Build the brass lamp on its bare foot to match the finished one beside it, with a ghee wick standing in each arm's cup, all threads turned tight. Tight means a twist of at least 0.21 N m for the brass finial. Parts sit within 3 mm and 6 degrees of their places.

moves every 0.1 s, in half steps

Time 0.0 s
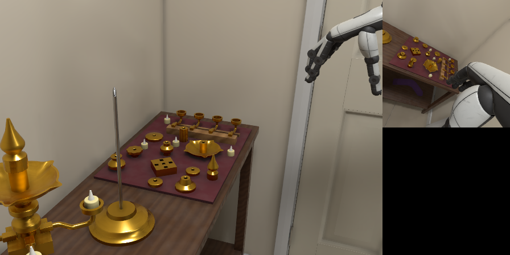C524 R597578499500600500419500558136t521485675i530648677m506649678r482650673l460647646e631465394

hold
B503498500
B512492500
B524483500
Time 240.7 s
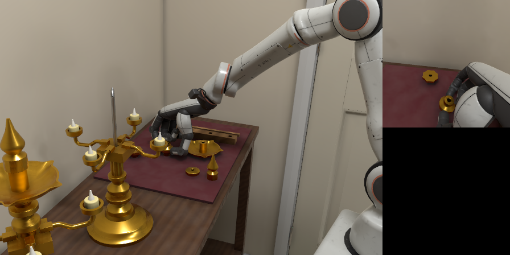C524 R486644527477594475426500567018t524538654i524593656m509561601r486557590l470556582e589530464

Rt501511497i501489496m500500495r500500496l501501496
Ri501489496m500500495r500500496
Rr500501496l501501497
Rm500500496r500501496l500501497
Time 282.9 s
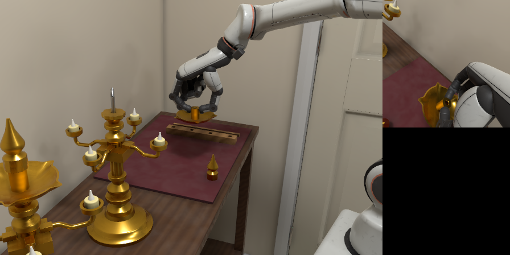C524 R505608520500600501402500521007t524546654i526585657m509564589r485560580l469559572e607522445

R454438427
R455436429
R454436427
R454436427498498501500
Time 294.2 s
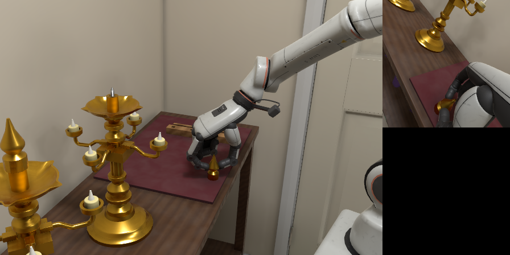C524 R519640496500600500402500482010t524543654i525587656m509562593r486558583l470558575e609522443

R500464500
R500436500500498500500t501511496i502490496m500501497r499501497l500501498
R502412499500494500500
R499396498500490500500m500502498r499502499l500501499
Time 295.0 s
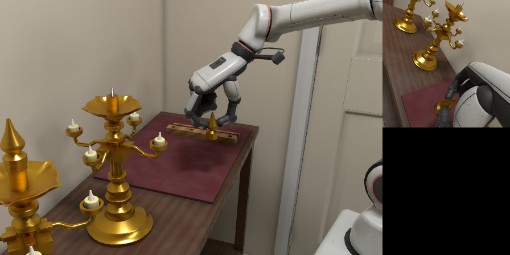C524 R516606494500600501404500471010t524544654i525586657m509564589r486560580l469560572e616522436

R437418464497488499500
R430430459497488499500
R426432456498488501500
R426436456499488503500
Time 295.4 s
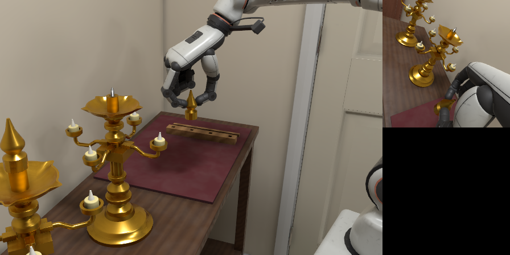C524 R501590485501600501407501462010t524544654i525586657m509564589r486561579l469560572e611522440

R423434455499488503500
R427436458498488501500
R426434456498488501500
R428434455499490503500
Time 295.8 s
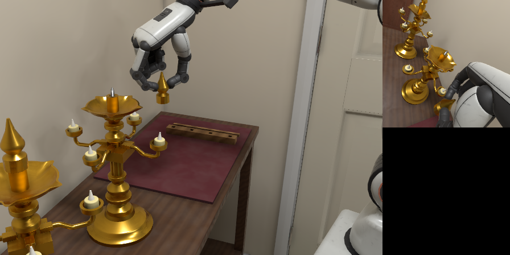C524 R484576476501600501411501454010t524544654i525586657m509564589r486561579l469560572e599523446

R427434453499490503500
R428434455499488503500
R427436458499488503500
R433442461499490503500
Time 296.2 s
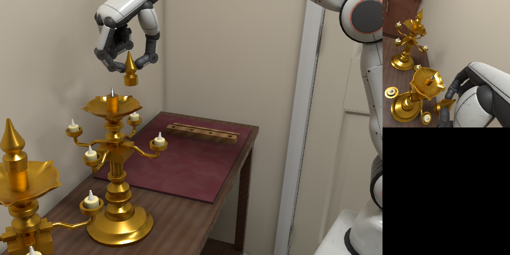C524 R468562466501600501416501446010t524544654i525586657m509564589r486561579l469560572e583528451

R443452467499490503500
R453460473499492503500
R460474476499492503500
R473506483498492501500
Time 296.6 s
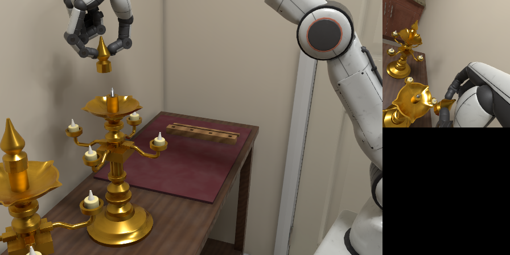C524 R456554459501600501419501441010t524544654i525586657m509564589r486561579l469560572e566538454

R485524490498492501500
R496516497
hold
hold
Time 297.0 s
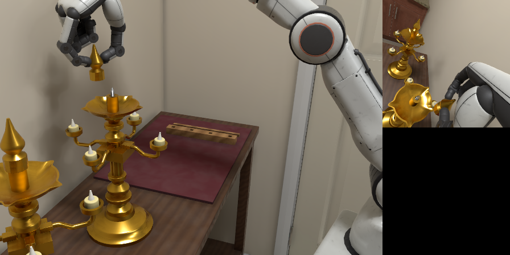C524 R454557458501600500422501438010t524544654i525586657m509564589r486561579l469560572e564539454

hold
hold
R505496502
hold
hold
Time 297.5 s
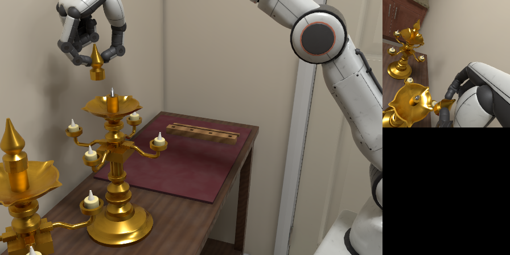C524 R454557458500600500422500438010t524544654i525586657m509564589r486561579l469560572e565539454

hold
R514496483499500498500
R527494467499500494500
R536492453499500489500
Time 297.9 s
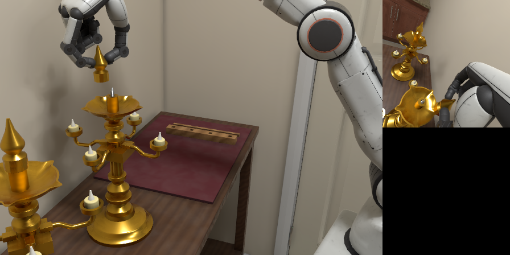C524 R458557453503600500421502438010t524544654i525586657m509564589r486561579l469560572e567537453

R536494453499500489500
R529498461498500492500
R524502473497500495500
R512510489498500496500
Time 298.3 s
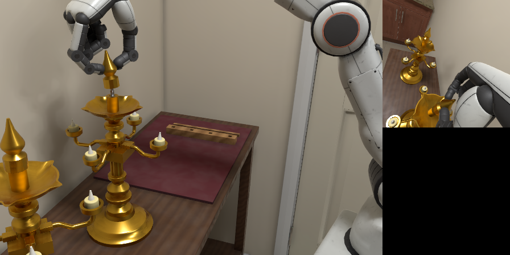C524 R463558446509600498422506438010t524544654i525586657m509564589r486561579l469560572e572533449

R505512497
R503512501
R504510500
R504506500
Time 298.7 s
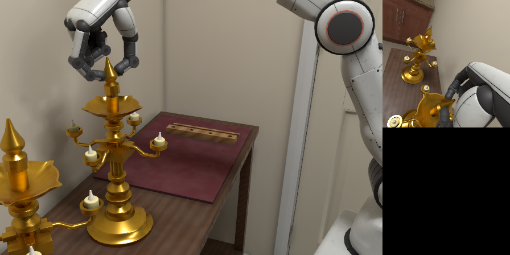C524 R463561445509600498422506438010t524544654i525586656m509564589r486561579l469560572e573532448

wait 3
Rt501506498i501496498
R501498502t500501500i500499500
Rt500499500i500501500
R501498502t500498500i500502500
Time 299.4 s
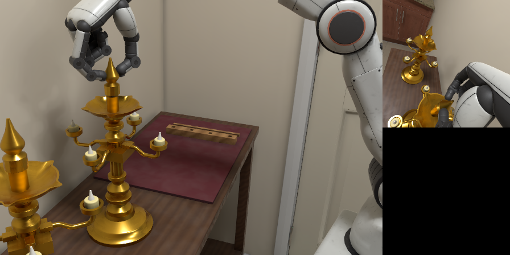C524 R463561445509600498422506438012t525541655i526585656m509564589r486561579l469560572e573532448

R502496504t500498500i500503500
R502494504t499498500i499503500
R504486503500500504500t499496499i499506500m500499506r500498505l501498504
R504478500503500510500t499499499i499505500m500499508l500498504
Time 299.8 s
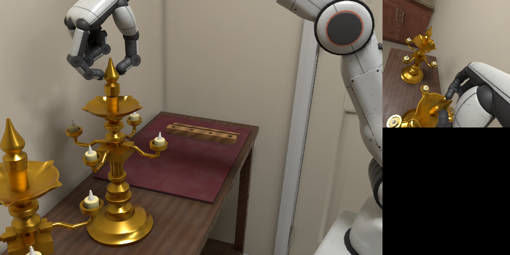C524 R463560446508600498422505438016t525539655i525589656m509563590r486561580l469559573e573532448

R505474502503500514500t499501499m500501510r500497510l501497508
R505478502502500512500t500502500m500500509r500499506l500499504
R504486503m499499507r500500505
R503492501m499498506r500500503l500500502
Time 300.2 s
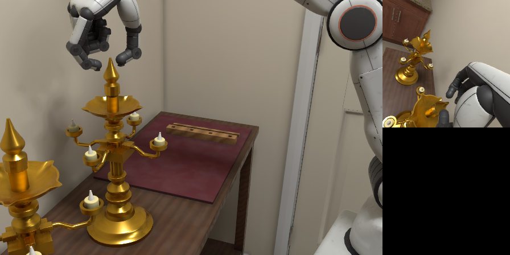C524 R463556446501600500421501438017t524539654i525593656m509563602r486558589l469557579e578530447

Rr500500503
Rm500500502r500500503l501500502
Rt500503500i500498500r500499503l501499504
Rt500505500i500496500
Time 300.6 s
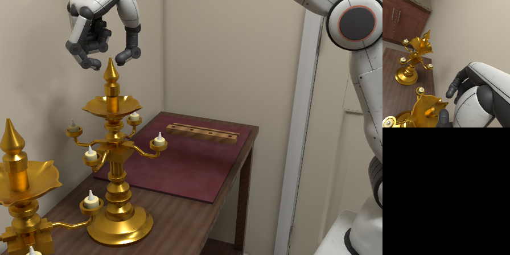C524 R463555446501600500421501438015t524541655i525592656m509562605r486558593l469556583e578530447

Ri500496500
Rt500503500i500495500
Rt500502500i500495500
Rt500502500
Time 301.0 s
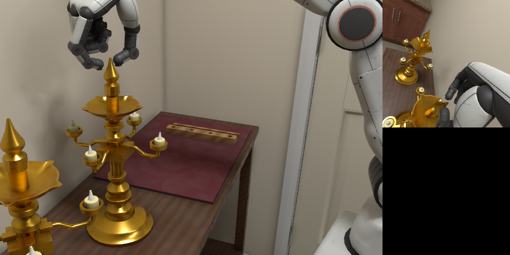C524 R463555446501600500421501438008t524545655i525587657m509562605r486557594l470555585e578530447

Rt500503500i501495500
Rt500503500i501495500
Rt500503500i501495500
Rt500503500i500495500
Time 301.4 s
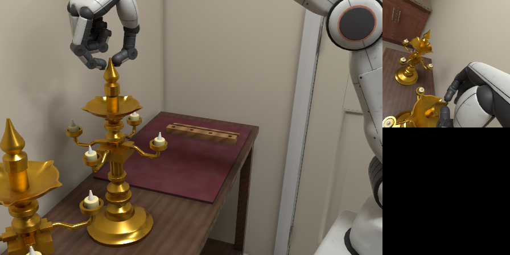C524 R463555446501600500421501438002t524548655i526582657m509562605r486557594l470555585e578530447

Rt500504500i500495500
Rt500504500i500495500
Rt500499500i501495500
Rt500500499i500499499
Rt500503498i500497498m500500499r500500498l501500499
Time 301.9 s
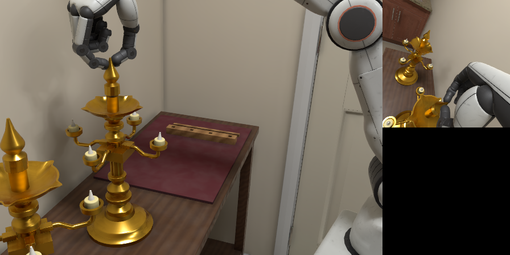C524 R463555446501600500421501438000t524549655i526578657m509562605r486557594l470556585e578530447

Rt501506497i501495496m500500495r500500496l501500496
Rt501507497i501494496r500500496
Rm500500495r500500496l501501496
Rt501508497i501493497m500500496r500500496l501501496
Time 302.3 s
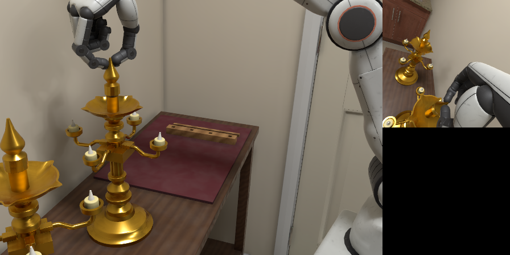C524 R463555446501600500421501438000t524550654i526578656m509562600r486557589l470556580e578530447

Rm500500496r500500496
Rm500500496r500501496l500501497
Rm500500496r500501496l500501497
Rm500500496r500501496l500501497
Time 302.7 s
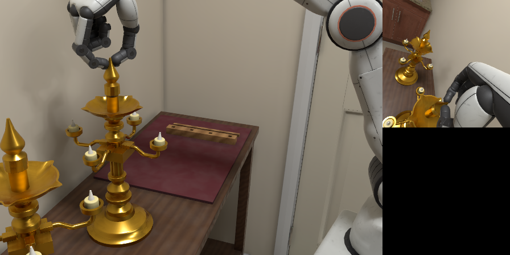C524 R463555446501600500421500438000t524550655i526578657m509562594r486558584l470558576e578530447

Rm500500496r499501496l500501497
Rm500501496l500501497
hold
Rm500502498r500502498l500501499
hold
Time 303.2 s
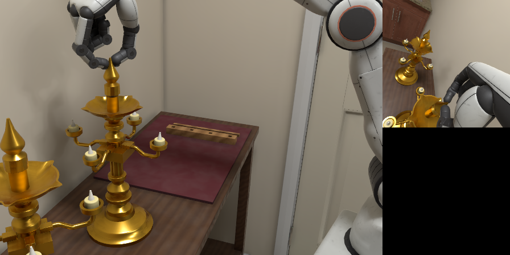C524 R463555446501600500421500438000t524550655i526578657m509564589r486560580l469559573e578530447

hold
Rr499502499
R503500501501500502500
hold
hold
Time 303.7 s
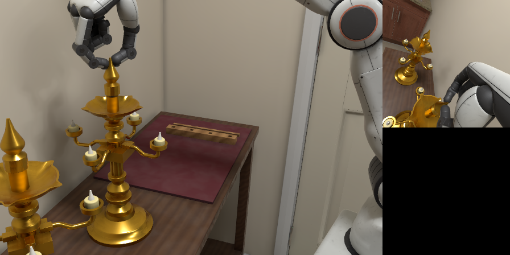C524 R463555446500600500421500438000t524550655i526578657m509564589r485561579l469559572e578530447

Rt501507497i501494497m500500501r500500501l500500501
Rt500499499i500501499m500500502r500499502l500499502
Rt499495500i500505500m500499504r500499503l501499503
Rt496496500i503504500m500499504r500499503l501499503
Rt492498501i507502501m500500504r500500503
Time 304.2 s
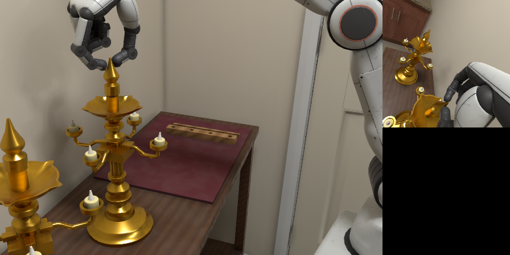C524 R463556446500600500421500438005t522546655i528582657m509563593r486560583l469558576e578530447

Rt489503500i510497500m500500503l501500502
Rt490506500i509495500r500500502
Rt496507500i505494500m500500502l501500502
Rt502508499i498493498r500499502
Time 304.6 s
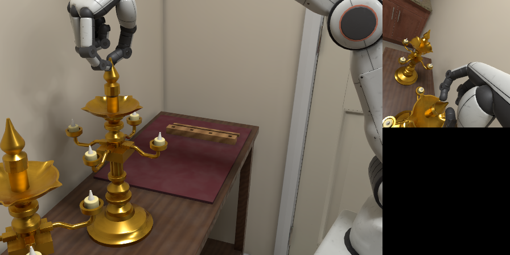C524 R463556446500600500421500438000t512553655i538576657m509563596r486560586l469558578e578530447

Rt507509498i495491497m500500502
Rt508506499i495492497
Ri495493497r500500501l500500501
Rt508505498
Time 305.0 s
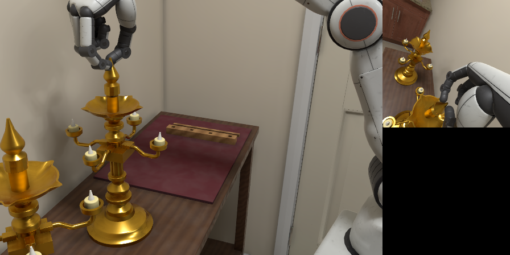C524 R463555446500600500421500438000t514554656i535575658m509563598r486559587l469558579e578530447

Rt509505497i495493495
Rt509505496i495493495m500500501
Rt510506496i495493495
Rt510507496i495493495
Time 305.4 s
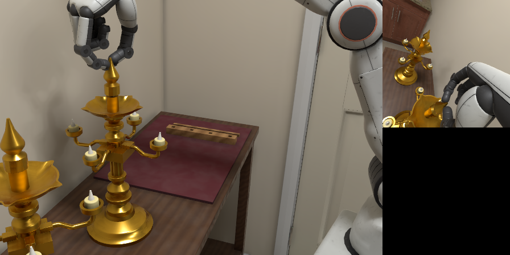C524 R463555446500600501421500438000t519551656i530577658m509563599r486559587l469558579e578530447

R504500500t509508496
Rt508508495
Rt504500499i499500499
Rt503498499i499503499
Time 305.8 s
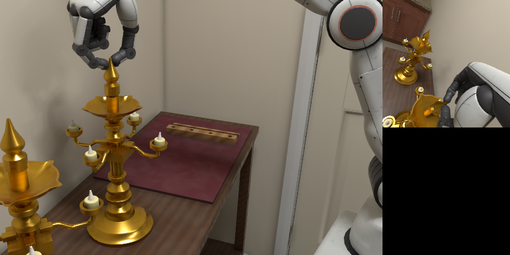C524 R463555446500600501421500438000t524550655i526578658m509563599r486559587l469558579e578530447

Rt502495499i499505499r500500501
Rt499496500i500504500
Rt494498500i505502500
Rt489502500i510498500
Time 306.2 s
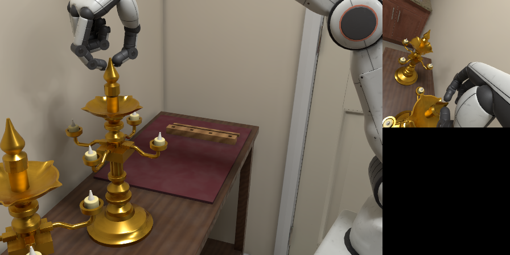C524 R463556446500600500421500438005t522546655i529582657m509563599r486559588l469558579e578530447

Rt487505500i511495500
Rt492507500i507494500
Rt499508500i501493499
Rt505509498i496491497
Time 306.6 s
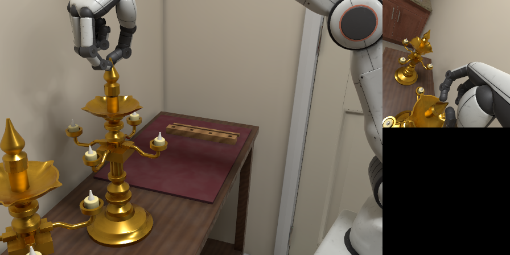C524 R463556446500600500421500438000t513554655i537575657m509563599r486559588l469558579e578530447

Rt507509497i494491496
Rt507505499i495493497
Rt508504498
Ri496494496
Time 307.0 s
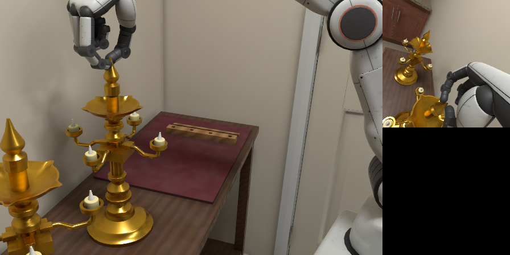C524 R463555446500600501421500438000t514555655i535575658m509563599r486559588l469558579e578530447

Rt509504497i495494495
Rt510504497i495494495
Rt511505497i495494496
Rt511506496i496494496
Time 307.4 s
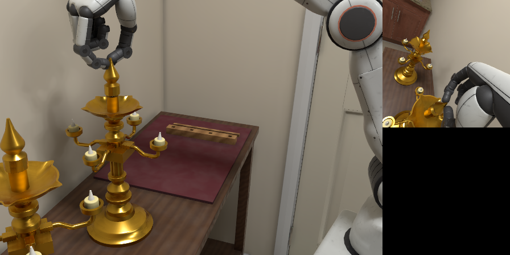C524 R462555446500600501421500438000t518552655i529577657m509563599r486559588l469558579e578530447

Rt511506496
hold
Rt504498500i499502500
Rt503495500i500505500
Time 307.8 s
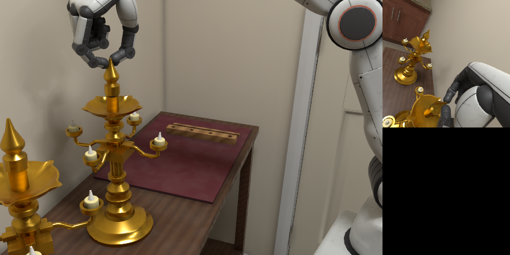C524 R463555446500600501421500438000t524551655i526578657m509563599r486559588l469558579e578530447

Rt502494500
Rt496496500i503504500
R503498501t491500500i508499500
Rt488505500i511496500
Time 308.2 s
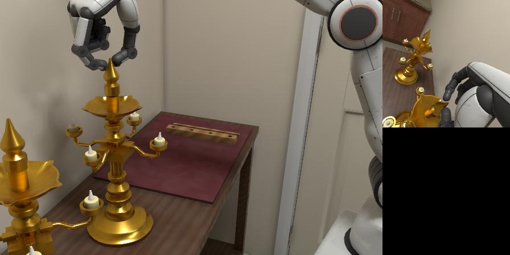C524 R463556446500600500421500438005t519546655i532581657m509563599r486559588l469558579e578530447

Rt490506500i509495500
Rt496507500i503494499
Rt502508499i497492498
Rt507509498i494490497
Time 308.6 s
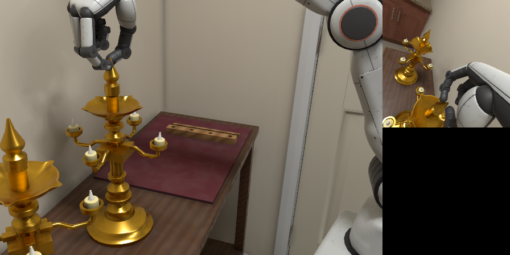C524 R463556446500600500421500438000t513554655i536574657m509563599r486559588l469558579e578530447

Rt507506498i495493497
Rt508505498
Ri496494496
Rt509505497i496494496
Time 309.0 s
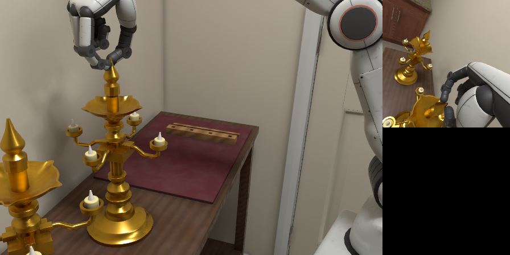C524 R463555446500600501421500438000t514553656i534575658m509563599r486559588l469558579e578530447

Rt509506496i495494495
Rt510506496i495494495
Rt510507496i495493495
Rt509508496
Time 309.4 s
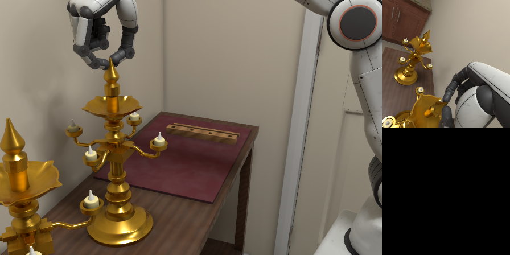C524 R463555446500600501421500438000t521550656i527577658m509563599r486559588l469558579e578530447

Rt507508496i499493496
R504500500t503500499i499501499
Rt503497499i500504499
Rt502495500i499505500
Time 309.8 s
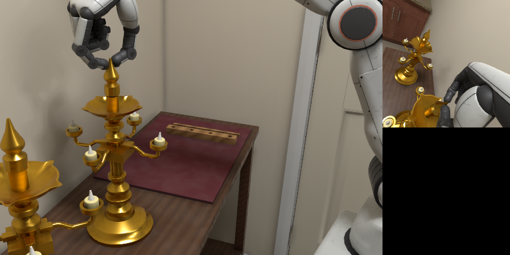C524 R463556446500600500421500438001t525549655i526579657m509563599r486559588l469558579e578530447

Rt498496500i501504500
Rt493499500i506501500
Rt488503500i510497500
Rt488506500i511494500
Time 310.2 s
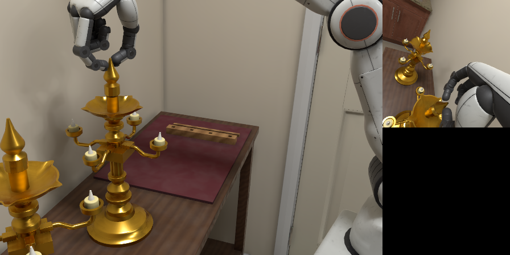C524 R463556446500600500421500438003t516548655i534581657m509563599r486559588l469558579e578530447

Rt493506500i506494500
Rt501507499i500493498
Rt506509498i495492497
Rt507509498i494491497
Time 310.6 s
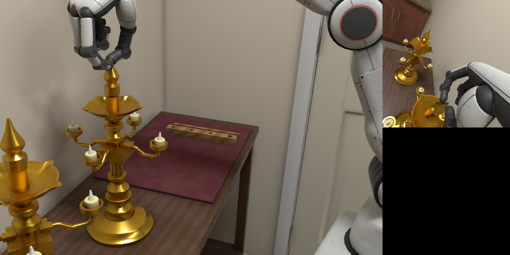C524 R463556446500600500421500438000t513554655i536575657m509563599r486559588l469558579e578530447

Rt507505499i495493497
Rt508505498
Rt509505497i496494496
Rt509505496i495494495
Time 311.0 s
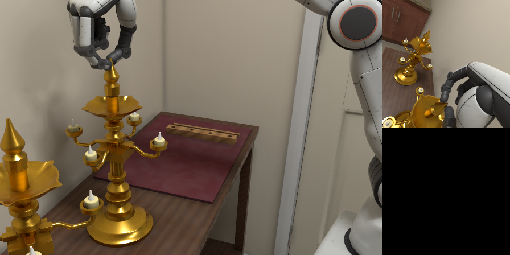C524 R463555446500600501421500438000t515553656i534575658m509563599r486559588l469558579e578530447

Rt510505496i494494495
Rt511506496i495494495
Rt510507496i497493496
Rt508508496i499493496
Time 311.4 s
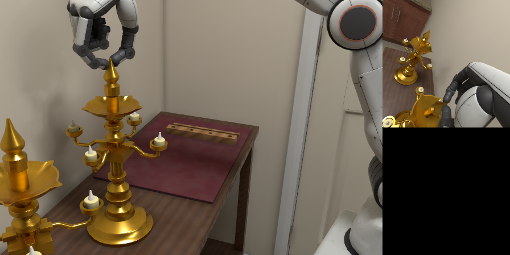C524 R463555446500600501421500438000t522550655i527577658m509563599r486559588l469558579e578530447

hold
Rt503498499i499502499
Rt502495499i499505499
Rt500495500
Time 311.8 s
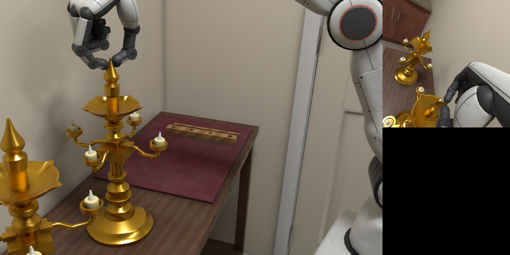C524 R463556446500600500421500438003t525548654i526580656m509563599r486559588l469558579e578530447

Rt495497500i504503500
R503498501t490501500i509499500
Rt487505500i511495500
Rt491506500i508494500
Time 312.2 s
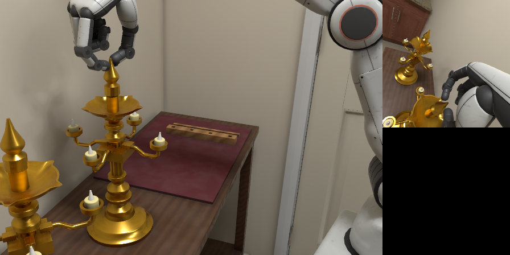C524 R463556446500600500421500438001t513549655i536579657m509563599r486559588l469558579e578530447

Rt498507500i502493500
Rt504508499i496492498
Rt507509498i494491497
Rt507506499i495493497
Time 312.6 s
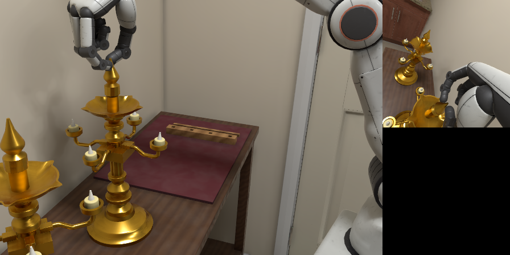C524 R463556446500600500421500438000t513554655i536575658m509563599r486559588l469558579e578530447

hold
Rt508505497i495494496
Rt509505497
Rt510505496i495494495
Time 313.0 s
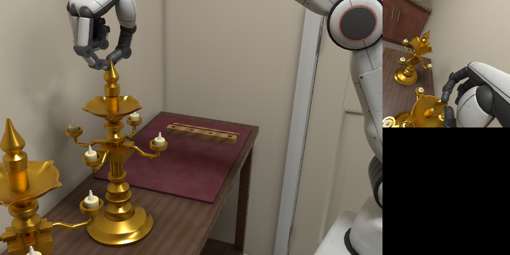C524 R463555446500600501421500438000t515553656i532576658m509563599r486559588l469558579e578530447

Rt511506496i496494495
Rt511506496i496494496
Rt510507496
hold
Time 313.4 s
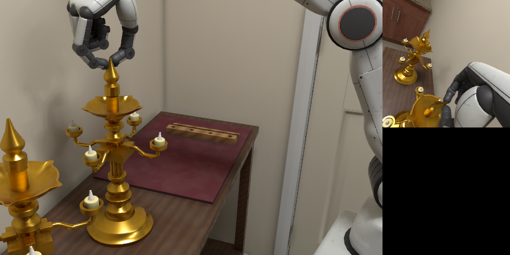C524 R462555446500600501421500438000t522551655i526577657m509563599r486559588l469558579e578530447

Rt504499499i500501500
Rt503496500i500504500
Rt501495500i499505500
Rt497496500i502504500
